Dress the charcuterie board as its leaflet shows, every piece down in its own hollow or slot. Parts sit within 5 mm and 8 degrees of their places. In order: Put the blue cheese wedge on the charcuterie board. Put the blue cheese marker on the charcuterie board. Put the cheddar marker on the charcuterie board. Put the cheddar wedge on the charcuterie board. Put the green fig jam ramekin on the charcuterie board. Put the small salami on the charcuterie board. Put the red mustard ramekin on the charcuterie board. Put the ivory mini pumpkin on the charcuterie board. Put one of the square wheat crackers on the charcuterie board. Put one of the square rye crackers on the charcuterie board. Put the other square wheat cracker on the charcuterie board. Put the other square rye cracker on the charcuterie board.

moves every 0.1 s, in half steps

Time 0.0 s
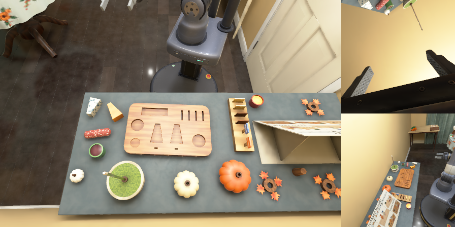C565 R452609414477514404594479474110e507531451

hold
B501497502
B505490507
B510480514
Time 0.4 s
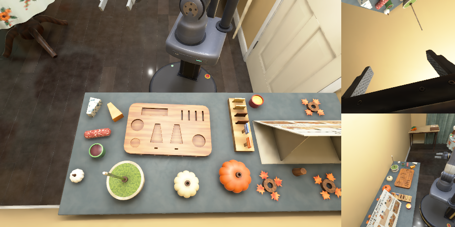C565 R450609412478514403595480476110e505531450

B514470521
B518461527
B522454532
B526448536
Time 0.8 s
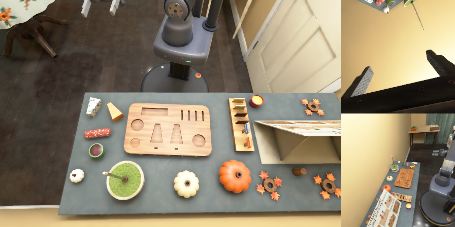C565 R434609403487514402597479484110e488531446

B528444539
B530441542
B530441542
B529442541
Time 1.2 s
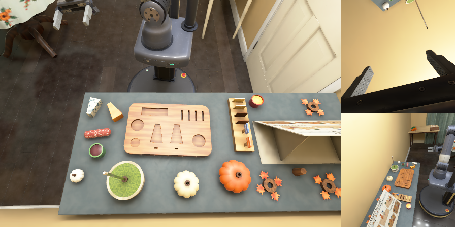C565 R412609386499514401598479496110e461531436

B527444539
B525448536
B522455532
B518463526
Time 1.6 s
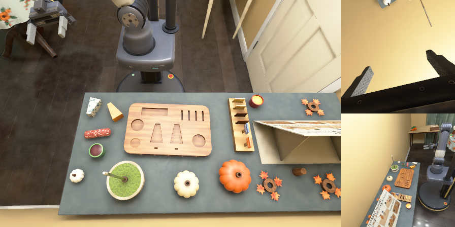C565 R396609371509514401598479506110e438531425

B514471520
B509481513
B504491507
hold
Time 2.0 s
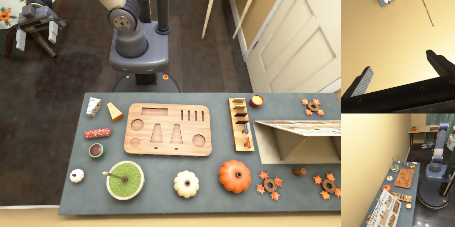C565 R392609366513514402597479510110e430531420

hold
hold
hold
R500502500
R500508500e500508500
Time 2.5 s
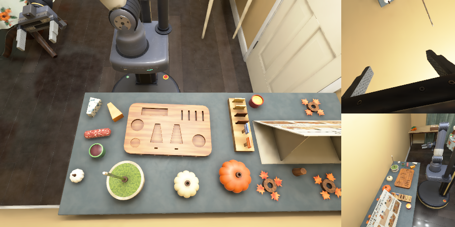C565 R392609366513514402597479510110e430531420

R502518499e502518499
R502528499e503530501
R500538500e500538500
R500546500e496544500
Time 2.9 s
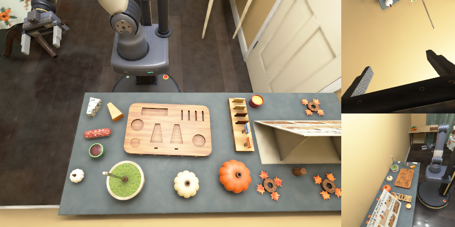C565 R392615366513514402597479509110e430537420

R500552500e491546501
R502550499e493546500
R502544499e497544499
R502540499e500540500
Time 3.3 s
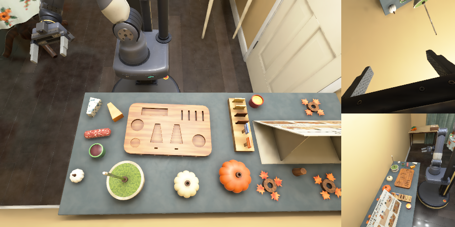C565 R392626366513514402597479510110e428547420

R500538500e502540499
R500540500e500542500
R500538500e503540501
R500540500e500540500
